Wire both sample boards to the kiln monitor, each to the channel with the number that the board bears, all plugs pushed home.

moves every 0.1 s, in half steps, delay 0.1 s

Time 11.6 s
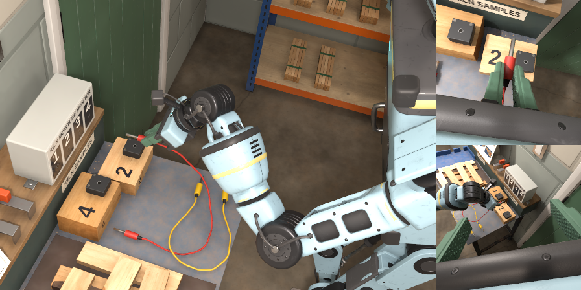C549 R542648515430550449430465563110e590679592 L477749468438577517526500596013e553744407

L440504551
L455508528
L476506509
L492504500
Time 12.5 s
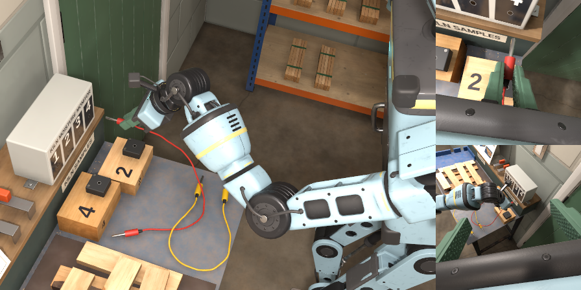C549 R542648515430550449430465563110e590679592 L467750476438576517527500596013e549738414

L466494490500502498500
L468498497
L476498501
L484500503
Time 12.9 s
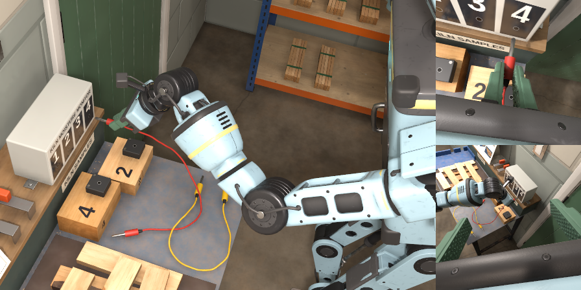C549 R542648515430550449430465563110e590679592 L460749474439577518527500596013e546734415

L486498503
L484500505
L480500505
L476500505
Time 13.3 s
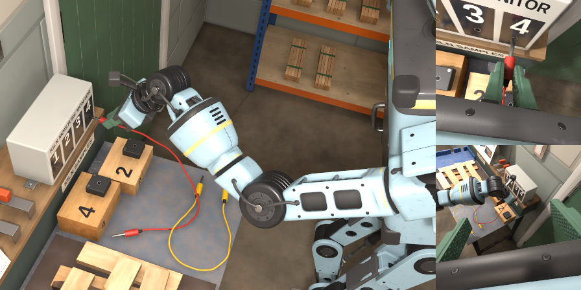C549 R542648515430550449430465563110e590679592 L457749475439577518528500596013e545731417

L472502505
L472502505
L470502507
L466502506
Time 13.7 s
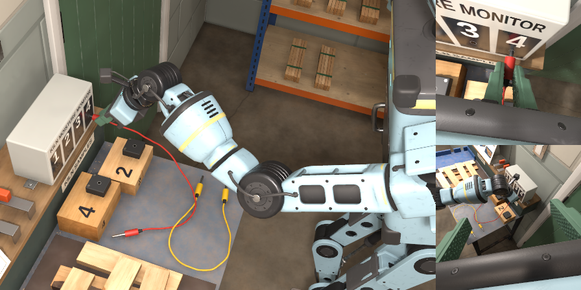C549 R542647514430550449430465563110e590679592 L452749476439577518528499596013e543726420

L474502505
L482502501500500504500
hold
hold
L490502500
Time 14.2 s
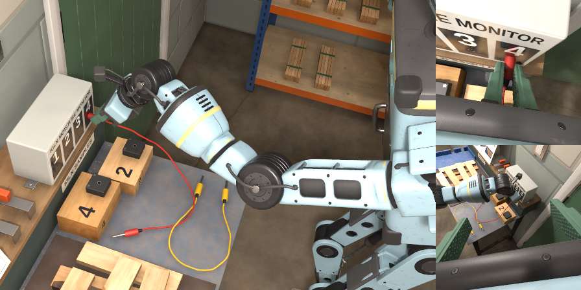C549 R543647514430550449430465563110e590679592 L450749477440578517528500596013e542724422

L496502496
L502500496
L506500496
L506500496
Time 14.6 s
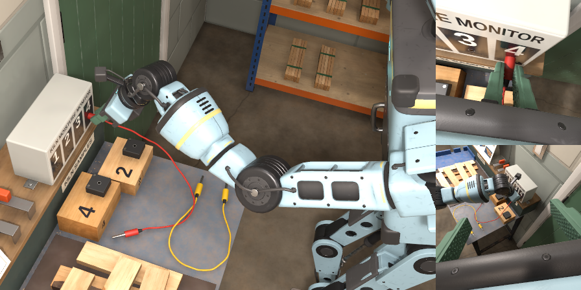C549 R541648515430550449430466563110e590679592 L450749477439577518528500596013e542726420

hold
hold
L506500496500498500519
hold
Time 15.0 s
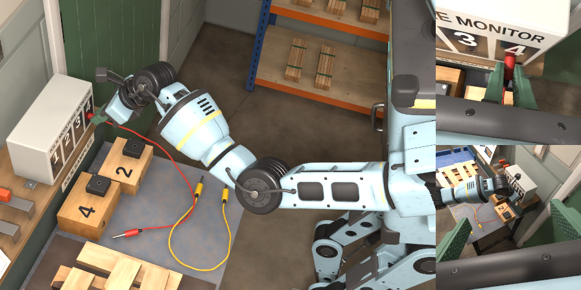C549 R541648515430550449430466563110e590679592 L450749477438577518528500596016e543727420

hold
hold
L508496496
L523488489
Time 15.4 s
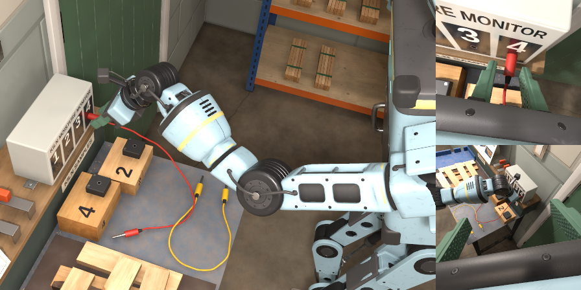C549 R542648515430550449430466563110e590679592 L452749476438577518527500596032e543728419

L545480474500498500500e510530462
L566474455500494500500
L577476435500488498500
L578488422500480498500
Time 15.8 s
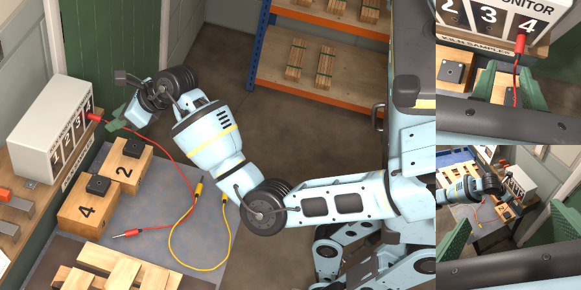C549 R542648515430550449430466563110e590679592 L465744467437577515523500597032e547736410

L572498413500472500500
L568510409500468500500
L562522407498466498500
L556536405498464498500
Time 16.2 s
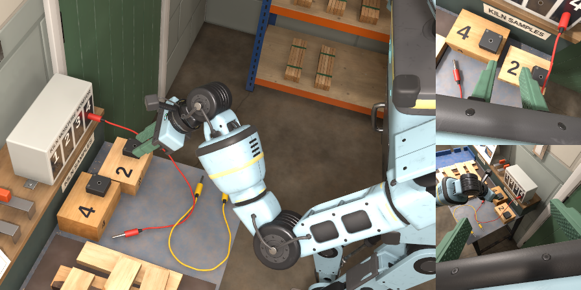C549 R542648515430550449430466563110e590679592 L480745448436576501501500600032e555747399

L546554408500464498500
L536572418500466500500
L523586435500472500500e552534458
L510596454498480500500
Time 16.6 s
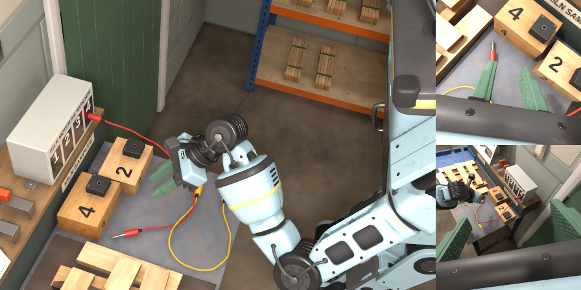C549 R542648515430550449430465563110e590679592 L488759431437577486478499597032e567756389

L499590472498488498500
L495568488
L494540498
hold
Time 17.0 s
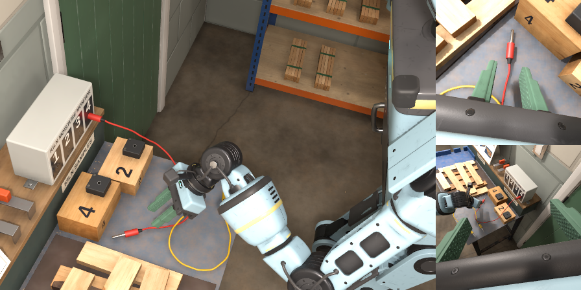C549 R542648515430550449430465563110e590679592 L487774427439577482472501596032e573759387

hold
hold
hold
L486512497500498500500
L472524493500494500500
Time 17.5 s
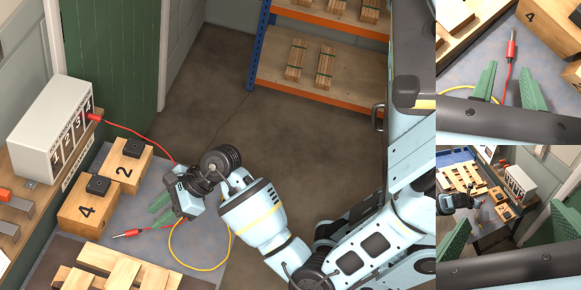C549 R542648515430550449430465563110e590679592 L486776427439577482472500596032e572759387

L464532490500488500500
L462534490500488502500
L468530491500492502500
L478526493500496500500
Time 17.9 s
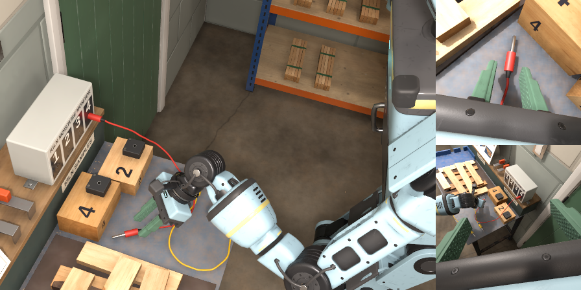C549 R542648515430550449430465563110e590679592 L478783425440577477465501594032e570758390

L486520495
L490516496
hold
L498502500
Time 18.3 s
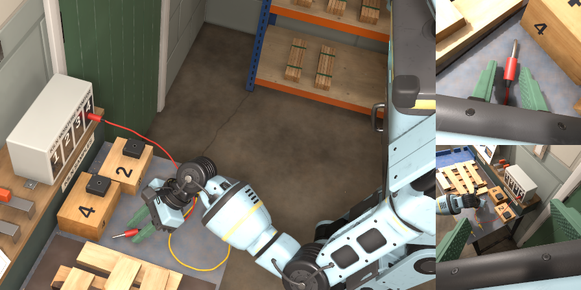C549 R542648515430550449430465563110e590679592 L476786424440577477464500593032e570758391

hold
L500500500500500500468
hold
hold
hold
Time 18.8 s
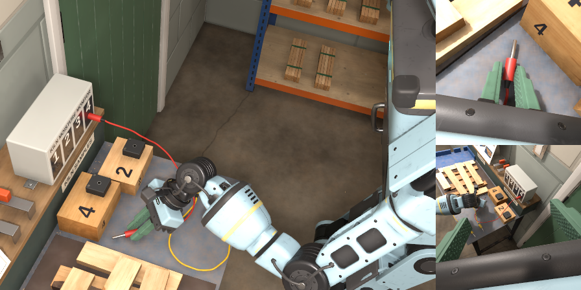C549 R542648515430550449430465563110e590679592 L476786424440577477464500593013e569757391

hold
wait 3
L506482500
L510462502504498502500
L512438507520490507500e502500494
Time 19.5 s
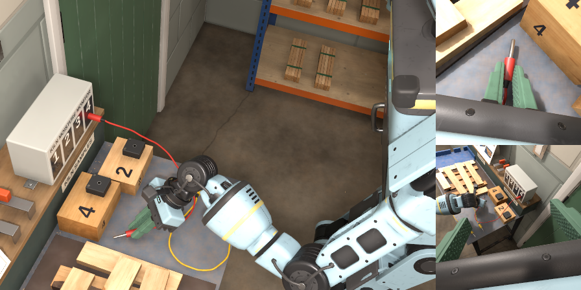C549 R542648515430550449430465563110e590679592 L477782424440577477464499593013e570758390

L514422509537480514500e510504498
L508422510551474516500
L499434514559472515500
L491442518564470509500
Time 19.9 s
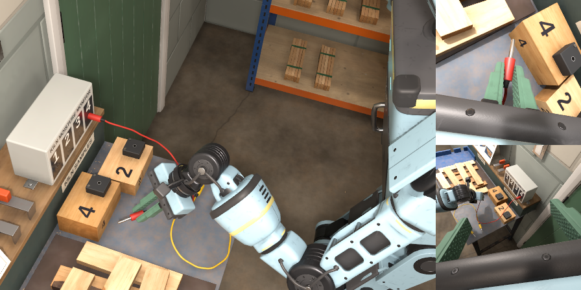C549 R542648514430550449430465563110e590679592 L479766427434575494451463579013e573759392

L487450517564470505500
L485456517564472501500
L483460517564472495500
L479464517565474489500e486492545
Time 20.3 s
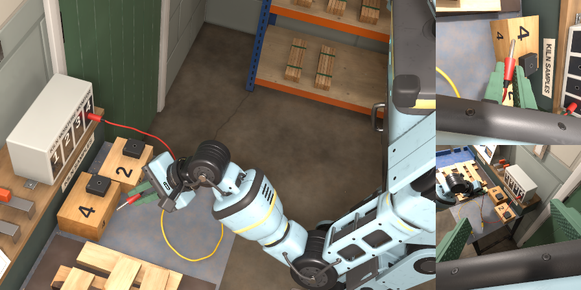C549 R542648515430550449430465563110e590679592 L476756431433573515437434541013e573760403

L477468519565474485500e480486545
L475472519563476479500
L473474519561476473500
L471480519558476469500
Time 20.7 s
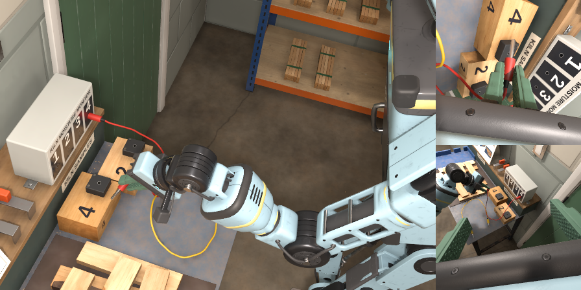C549 R542648515430550449430465563110e590679592 L470750434439570537423436495013e568755413

L469482521556478465500
L465486520554478460500
L461490522550478456500
L457498522544480452500
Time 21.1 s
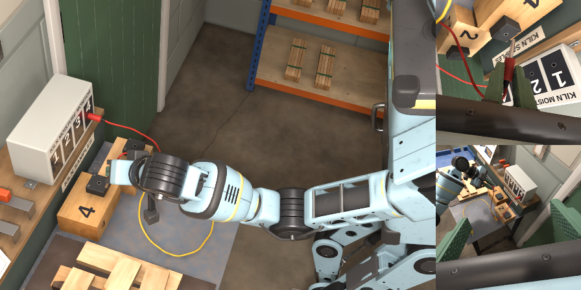C549 R542648515430550449430465563110e590679592 L463747439452567557413470461013e557745420

L453504520538484454500
L455508516523488469500
L463510510509494486500
L480508505
